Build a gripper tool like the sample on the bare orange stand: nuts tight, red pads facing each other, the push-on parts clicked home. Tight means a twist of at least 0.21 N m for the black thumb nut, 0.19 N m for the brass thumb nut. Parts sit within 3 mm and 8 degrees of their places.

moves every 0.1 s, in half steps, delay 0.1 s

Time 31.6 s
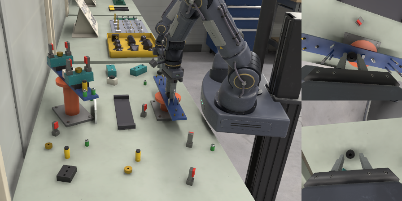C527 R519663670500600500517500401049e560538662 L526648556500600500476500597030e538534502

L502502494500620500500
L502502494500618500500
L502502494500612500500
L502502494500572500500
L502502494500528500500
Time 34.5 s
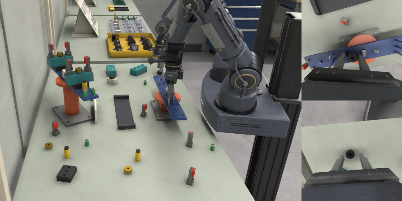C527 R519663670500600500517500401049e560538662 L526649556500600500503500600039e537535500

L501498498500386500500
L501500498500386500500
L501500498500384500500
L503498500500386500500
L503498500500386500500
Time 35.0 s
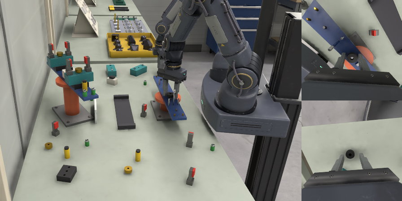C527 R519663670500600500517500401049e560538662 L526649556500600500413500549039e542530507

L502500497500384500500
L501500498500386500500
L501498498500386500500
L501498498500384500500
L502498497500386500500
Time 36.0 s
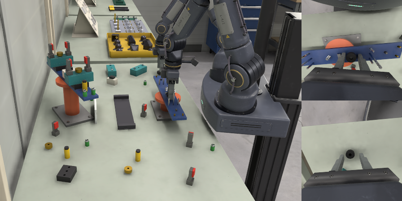C527 R519663670500600500517500401049e560538662 L526648556500600500510500401039e553524523

L501500498500384500500
L501498498500386500461
L503498500502414501500
L503500500502464501500
L502500497
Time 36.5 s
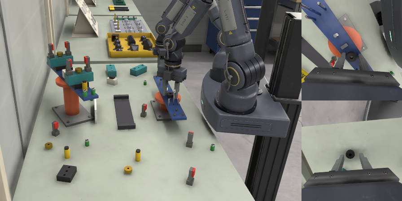C527 R519663670500600500517500401049e560538662 L526648556500600500589500454037e559523531

hold
L503500495500530500500
L503500495498576499500
L503500495498606499500
L503500495500616500500
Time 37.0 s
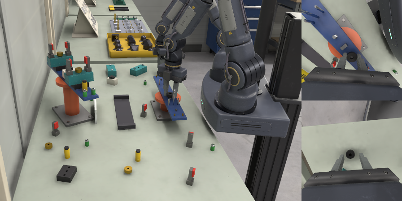C527 R519663670500600500517500401049e560538662 L526648556500600500577500437030e557523529

L503500495500616500500
L503500495500618500500
L503500495500616500500
L503500495500616500500
L503500495500616500500
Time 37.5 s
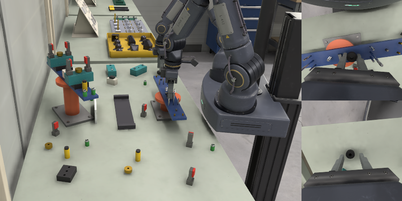C527 R519663670500600500517500401049e560538662 L526648556500600500481500402030e552524520

L503500495499616502500
L503500495500618500500
L503500495500616500500
L503500495499618502500
L502500494499616502500
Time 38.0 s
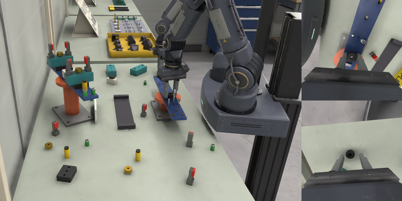C527 R519663670500600500517500401049e560538662 L526648556500600501405500470030e546527513

L502500494500616500500
L502500494499614502500
L502500494499616502500
L502500494499618502500
L502500494499616502500
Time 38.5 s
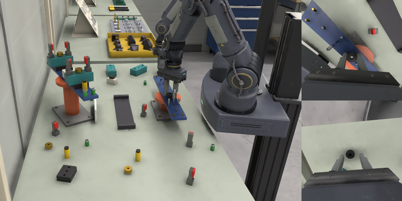C527 R519663670500600500517500401049e560538662 L526649556500600500428500569030e541531506

L502500494500616500500
L502500494500614500500
L502500494500616500500
L501500496500616500500
L501500496500618500500e475530473
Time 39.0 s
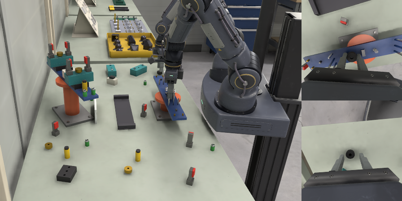C527 R519663670500600500517500401049e560538662 L526649556500600500526500597030e536536500

L501500496500586500500
L501500496500538500500
hold
hold
L501500496500500500510
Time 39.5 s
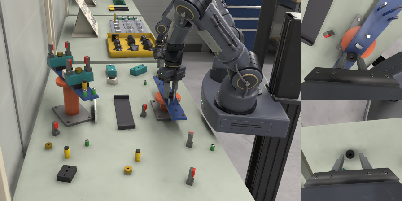C527 R519663670500600500517500401049e560538662 L526649556500600500576500565030e533540496

L501500496500500500509
hold
L502500497
L503498500500490500500
L503498500500448500500
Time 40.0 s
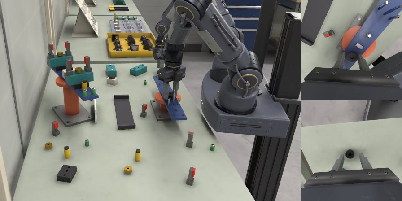C527 R519663670500600500517500401049e560538662 L527649556500600500576500565039e533540496

L501500498500406500500
L501500498499388502500
L500498500499384502500
L502498501502384501500
L503498500502386501500
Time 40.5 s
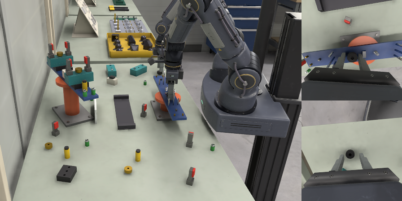C527 R519663670500600500517500401049e560538662 L526649556500600500495500600039e536536501

L502498497500386500500
L501500498500386500500
L501500498500384500500
L501498498500386500500
L503498500500384500500
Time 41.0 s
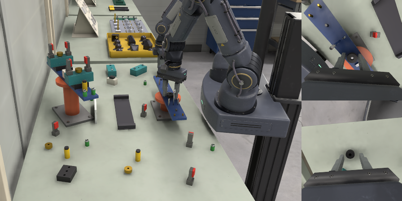C527 R519663670500600500517500401049e560538662 L526649556500600500409500542039e542531507

L503498500500384500500
L501500498500384500500
L502500497500382500500
L501498498500386500500
L501498498500384500500
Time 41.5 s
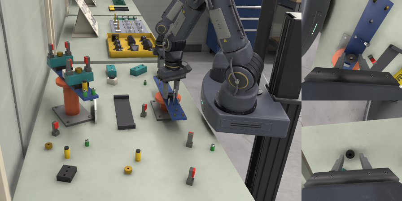C527 R519663670500600500517500401049e560538662 L526649556500600500422500438039e547527514

L501498498500386500500
L503500500500384500500
L503500500500386500500
L501500498500384500500
L502498497500384500500
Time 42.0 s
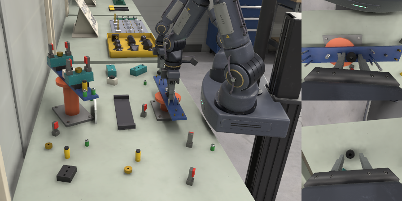C527 R519663670500600500517500401049e560538662 L526649556500600500518500402039e552524523

L502498497500386500500
L503500500500384500500
L501500498499396502460
L501498498499438502500
hold
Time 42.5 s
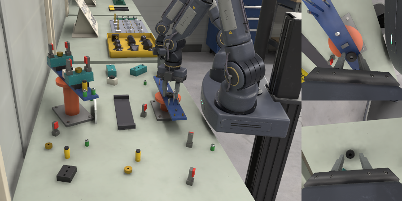C527 R519663670500600500517500401049e560538662 L526649556500600499593500463039e559523532

hold
hold
hold
L504500498500512500500
L504500498500552500500
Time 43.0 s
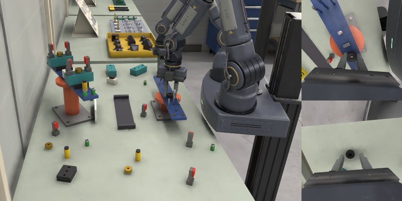C527 R519663670500600500517500401049e560538662 L526649556500600499594500465028e559523533

L504500498501594498500
L504500498501612498500
L504500498500614500500
L505500496500616500500
L505500496501616498500
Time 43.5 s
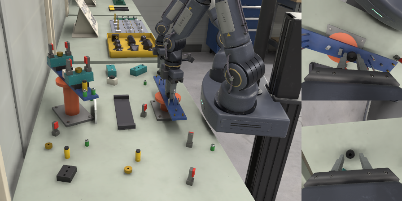C527 R519663670500600500517500401049e560538662 L526649556499600500532500405028e555523526

L505500496498616499500
L506500495498618499500
L506500495498614499500
L505500493498618499500
L505500493498616499500
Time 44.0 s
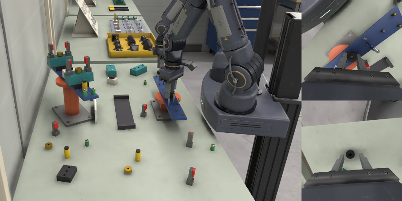C527 R519663670500600500517500401049e560538662 L526649557500600500432500426028e549526518

L505500493498616499500e473516466
L503500492498614499500
L503500492498616499500
L503500492499616502500
L503500492499618502500
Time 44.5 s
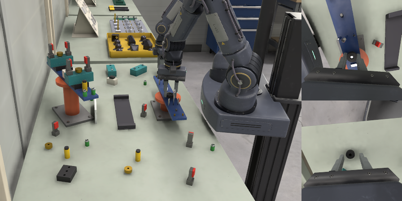C527 R519663670500600500517500401049e560538662 L526649557500600501403500525028e543529509

L501500491499614502500
L500500493499616502500
L500500493499616502500
L500500493499616502500
L499500494499616502500
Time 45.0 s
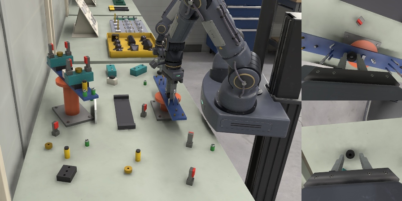C527 R519663670500600500517500401049e560538662 L527649556500600500476500597028e538534503

L499500494499614502500
L499500494500614500500
L501500496500606500500
L501500496500564503500
hold
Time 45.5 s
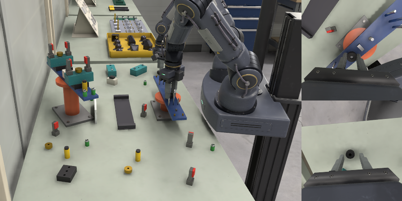C527 R519663670500600500517500401049e560538662 L527649556500600500568500574028e533540497

L500500497500504500500
hold
hold
L500500497500500500510
hold
hold
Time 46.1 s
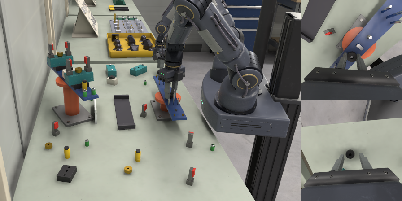C527 R519663670500600500517500401049e560538662 L527649556500600500571500571028e533540496

hold
L503498500500488500500
L503498500500446500500
L501500498499406502500
L503500500500390500500
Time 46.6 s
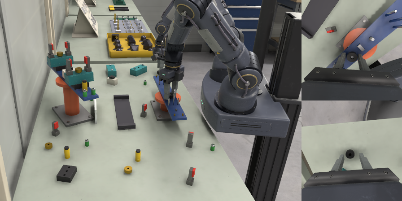C527 R519663670500600500517500401049e560538662 L526649556501600500557500582038e534539497

L503498500502386501500
L501498498502386501500
L501498498500386500500
L501498498500386500500
L503500500500382500500
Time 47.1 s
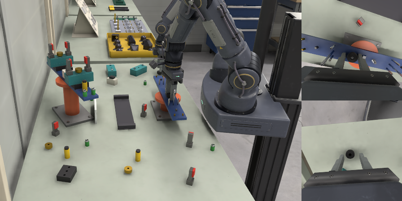C527 R519663670500600500517500401049e560538662 L526649556500600500456500590038e539533503

L504500498500382500500
L501498498500386500500
L501498498500386500500
L501500498500384500500
L501500498500384500500
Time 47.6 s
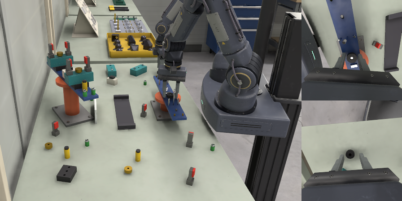C527 R519663670500600500517500401049e560538662 L526649556500600500400500502038e544529511

L501498498500384500500
L503498500500386500500
L503500500500386500500
L501500498500386500500
L502498497500386500500
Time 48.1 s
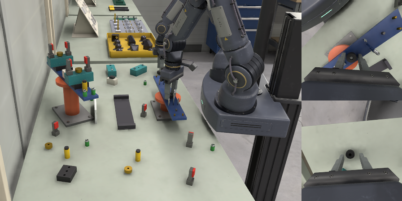C527 R519663670500600500517500401049e560538662 L526649556500600500453500412038e549526518

L503498500500386500500
L503500500500384500500
L501500498500384500500
L502498497502384501500
L501498498502386501500e519496528
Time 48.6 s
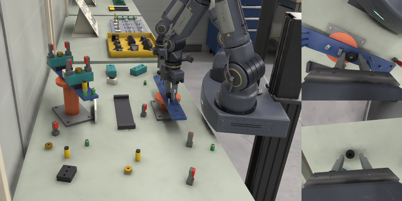C527 R519663670500600500517500401049e560538662 L527649556501600500557499418038e555523527

L501500498500396500461
L501500498500440500500
L501498498500480500500
L502498497
hold
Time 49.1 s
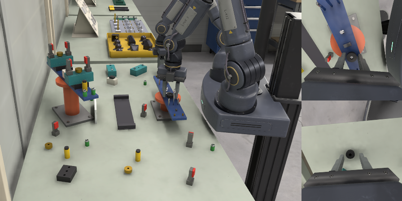C527 R519663670500600500517500401049e560538662 L526649556500600500597500475038e559523533

hold
L504500498500512500500
L504500498500556500500
L504500498500598500500
L504500498500616500500
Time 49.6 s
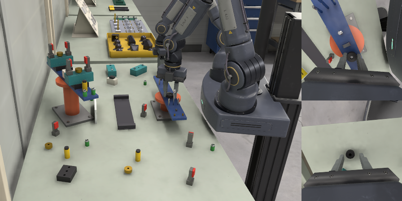C527 R519663670500600500517500401049e560538662 L526649556500600500591500458030e558523532

L504500498500618500500
L505500496500620500500
L505500496500618500500
L505500496500622500500
L505500496500618500500
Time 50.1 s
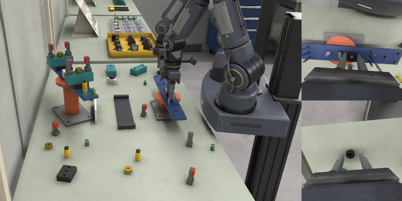C527 R519663670500600500517500401049e560538662 L526649556500600500504500400030e552524522

L506500495500620500500
L505500493498618499500
L505500493498620499500
L505500493498620499500
L505500493498618499500
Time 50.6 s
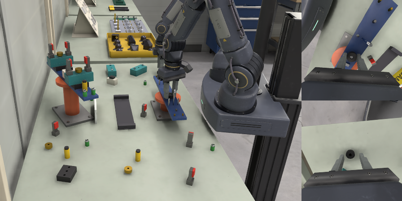C527 R519663670500600500517500401049e560538662 L526649557500600501413500452030e546527514

L503500492498622499500
L503500492498620499500
L503500492499622502500
L502500494499618502500
L500500493499620502500
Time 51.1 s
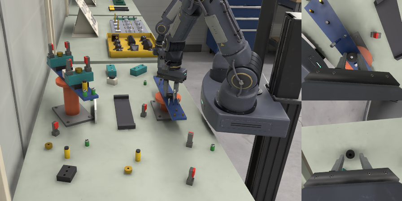C527 R519663670500600500517500401049e560538662 L527649557500600501417500556030e541531507

L500500493500620500500
L500500493500618500500
L499500494499618502500
L501500496499620502500
L501500496499620502500
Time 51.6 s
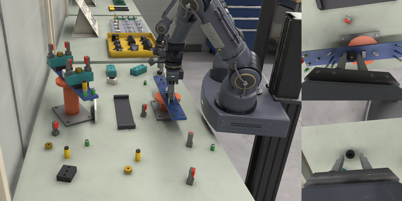C527 R519663670500600500517500401049e560538662 L527649556500600500514500599030e536536500

L501500496500606500500e479528475
L501500496500566500500
L501500496500524500500
hold
hold
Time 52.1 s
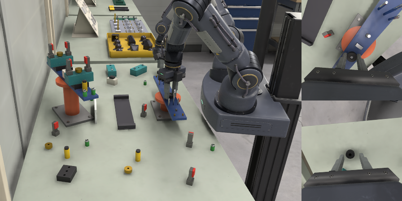C527 R519663670500600500517500401049e560538662 L527649556500600500577500564030e532541495

L501500498
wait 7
L501500498500500500510
L501500498500500500509
hold
hold
L503498500
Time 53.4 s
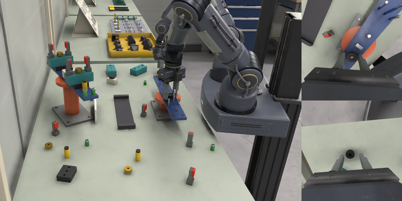C527 R519663670500600500517500401049e560538662 L526649556500600500577500564040e532541495

L503498500500466500500
L502500497500420500500
L502500497499392502500
L501498498499386502500
L501498498500388500500
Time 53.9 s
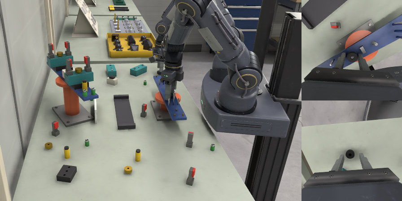C527 R519663670500600500517500401049e560538662 L527649556500600500536500593039e534538499

L501498498502386501500
L501500498502386501500
L501500498500388500500
L503498500500386500500
L503498500500384500500
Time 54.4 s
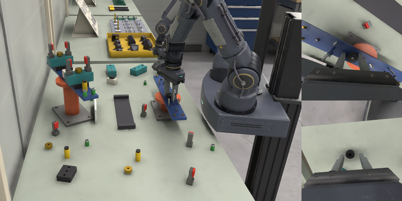C527 R519663670500600500517500401049e560538662 L526650556500600500437500577039e539533505

L501498498500386500500
L501498498500386500500
L503500500500386500500
L504500498500388500500
L501498498500388500500
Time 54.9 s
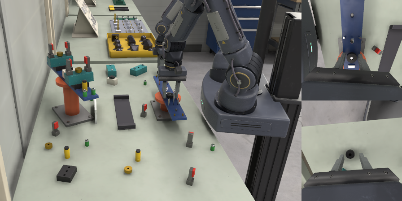C527 R519663670500600500517500401049e560538662 L526649556500600500402500480039e544528512

L501498498500388500500
L501500498500386500500
L501500498500388500500
L501500498500388500500
L503498500502386501500
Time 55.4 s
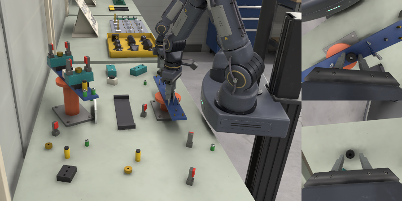C527 R519663670500600500517500401049e560538662 L526649556500600500470500405039e550525520

L503498500502388501500
L502500497500388500461
L501500498500422500500
L501498498500468500500
hold
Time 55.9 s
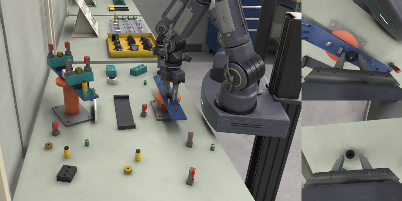C527 R519663670500600500517500401049e560538662 L526649556500600500562500421039e555523528

hold
hold
L505500496500502500500
L505500496500532500500
L505500496500576500500
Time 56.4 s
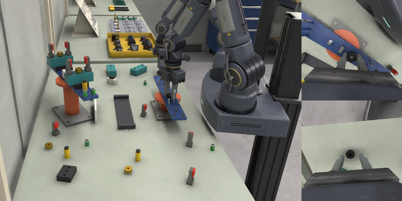C527 R519663670500600500517500401049e560538662 L526649556500600500562500422030e555523528

L505500496500602500500
L505500496500608500500
L505500496498610499500
L503500495498608499500
L505500493498608499500
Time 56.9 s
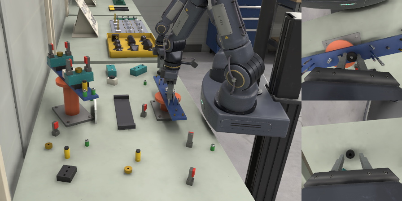C527 R519663670500600500517500401049e560538662 L526649556500600500474500403030e551525521

L505500493500608500500
L505500493500610500500
L505500493498610499500
L505500493497608500500
L503500492497610500500
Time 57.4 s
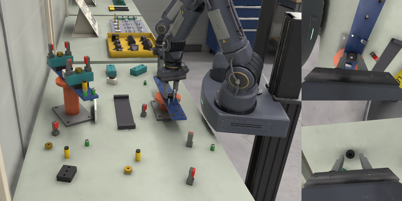C527 R519663670500600500517500401049e560538662 L526649557500600501405500470030e545528513

L503500492499608502500
L503500492499610502500
L502500494499608502500
L502500494499606502500
L502500494499610502500
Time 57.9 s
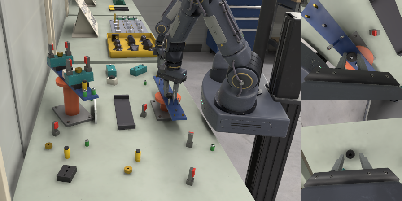C527 R519663670500600500517500401049e560538662 L527649557500600500423500564030e541531507

L502500494500610500500
L502500494500608500500e477524471
L502500494500608500500
L501500496500596500500
L501500496499576502500
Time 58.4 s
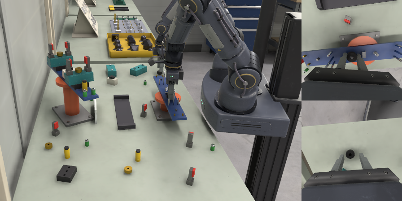C527 R519663670500600500517500401049e560538662 L527649556500600500512500599030e535536500

L501500496500558500500
L501500496500550500500
L501500496500542500500
L501500496500534500500
L501500496500524500500
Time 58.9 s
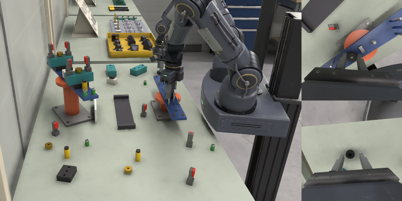C527 R519663670500600500517500401049e560538662 L527650556500600500555500583030e533539497

hold
hold
L501500498500500500500
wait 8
L501500498500500500510
L501500498500500500509
hold
hold
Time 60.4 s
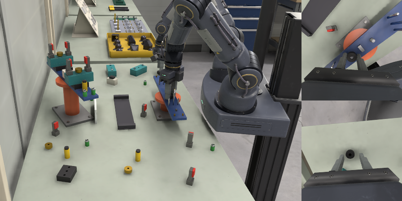C527 R519663670500600500517500401049e560538662 L527650556501600500560500580030e532540497

hold
L503498500
R502504501 L503488500
R501518506 L500464497
R500528507 L489446495499486502500
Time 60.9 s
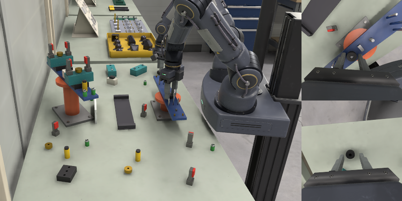C527 R519664671500600500517500401049e560539662 L527648556501600500560500580039e533540497

R502528504 L465442490500464500500
R502520501502500501460 L449450488500446500500
R501508498502500501460 L449468488500440500500
R501500498500500500460 L453480491500436500494
L448484490500436500500
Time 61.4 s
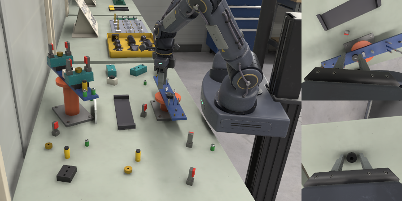C527 R519670672500600500517500401045e555542664 L516636554500600500523500597039e541535493

R501498498500500500462 L444486489499436502500
L440488487499438502500
L434488485500438500500
L429490486502436501500
L427490485499438502500
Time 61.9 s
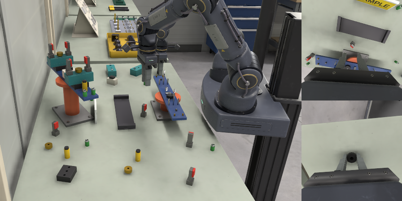C527 R519670672500600500517500401030e555542664 L499632551501600500463500593033e539535495

L427490485499438502500
L424490485500436500500
L424490485500438500500
L429490486499440502500
L435490488500444503500
